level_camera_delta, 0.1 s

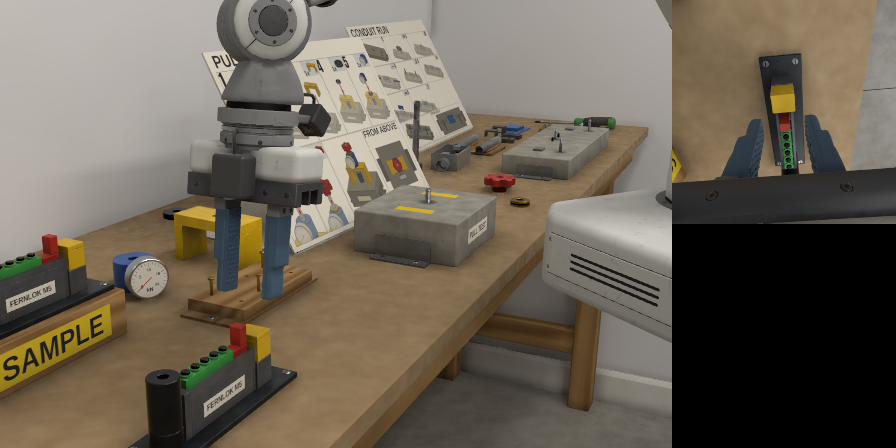R -75 258 706, -6 99 -14, 89 -1 -46, 36. Camera 362, 0 28 96, 100 0 0

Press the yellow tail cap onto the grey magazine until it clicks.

R495469492512500494500
